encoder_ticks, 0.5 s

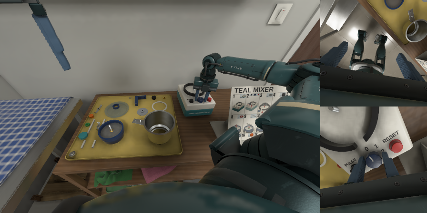R joints 107 87 -114 93 -89 83 -124, 386 -523 898, 0 0 -100, -75 -66 0, 38. L joints 142 18 -100 89 139 -98 70, 351 33 1225, 0 0 -100, 0 -100 0, 110. Torso joints 365. Base. Head -35 42. Camera 98 -48 1300, 61 -43 -67, -57 -82 0
3267,3032,748,3111,1030,2990,633,38,3662,2253,910,3060,3628,929,2847,110,365,0,0,2048,1651,2526

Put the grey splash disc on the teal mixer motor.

3281,3035,766,3114,1032,3022,633,41,3662,2254,910,3061,3628,929,2848,110,365,0,0,2048,1651,2526
